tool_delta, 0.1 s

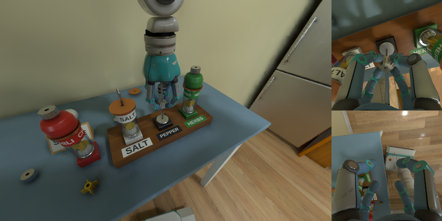R 355 4 221, 0 100 -1, -40 -1 -91, 49, tips 0 -31 123, 32 0 123, 0 31 123, -32 0 123. L -10 187 243, 0 100 0, 57 0 82, 23, tips 0 17 123, 18 0 122, 0 -19 123, -18 0 122. Base. Head -13 42. Camera 1128, 0 67 74, 100 0 0

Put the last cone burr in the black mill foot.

R500500500500500500501t500500500i500500500m500500500r500500500 L500500500500500500485t500498499i497500499m500503499r503500499 B500500500 E500499
